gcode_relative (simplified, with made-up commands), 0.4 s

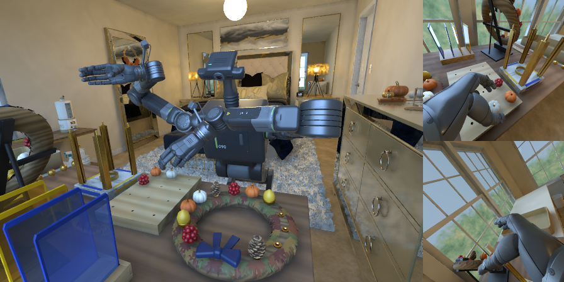R 431 -383 396, 98 2 -18, 5 -99 15, 96, tips 15 -12 123, 21 106 124, 4 106 125, -13 107 122, -28 104 102. L 401 -144 92, -16 -62 -77, -97 25 0, 60, tips 15 -9 124, 24 -84 125, 6 -84 125, -10 -40 66, -21 -39 60. Base. Camera 992 247 357, -89 -36 -27, -36 93 -4

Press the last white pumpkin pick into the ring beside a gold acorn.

T1 G91 G1 X0.4 Y-0.2 Z-0.2
T2 G91 G1 X-0.9 Y0.2 Z-30.1 A0.0 B0.0 C0.0 S46.0
T2 M100 (thumb) 0.0 -7.1 0.0
T2 M100 (index) 0.0 9.4 0.0
T2 M100 (middle) 0.0 7.8 0.1
